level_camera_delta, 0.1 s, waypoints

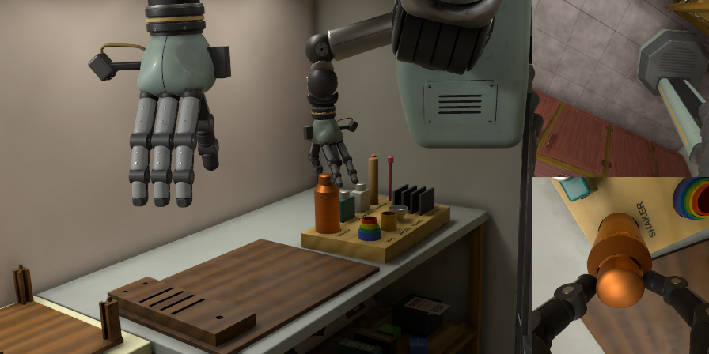R 131 415 1674, 1 100 -1, 51 -2 -86, 35, tips 0 -28 145, 23 87 141, 0 25 147, -23 87 141. L -92 167 717, 0 100 0, 24 0 97, 126, tips 0 76 145, 23 -74 147, 0 -74 147, -23 -74 147. Base. Camera 599, -1 24 97, 100 5 0

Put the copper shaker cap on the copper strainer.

R500501500499499499499t500501500i500500500m500499499r500501499 L500500500 B500500500
